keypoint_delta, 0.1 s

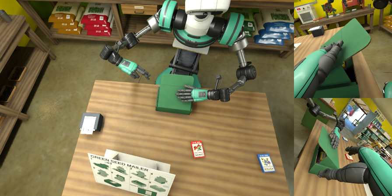R -85 755 488, 31 94 -14, 86 -34 -38, 88, tips 61 21 121, 25 124 115, 6 124 122, -11 41 90, -22 38 69. L 258 892 433, -22 88 43, 98 20 9, 30, tips 56 -104 74, 27 -144 97, 4 -153 102, -18 -145 97, -40 -123 85. Base. Camera 1778, -4 91 41, 100 4 0

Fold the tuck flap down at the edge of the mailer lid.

R500500500548481478452519521t501579456i502516486m499525485r493598513l483576523 L500500500496500500504502501t500500500i500498497m499502502l500500500 B500500500
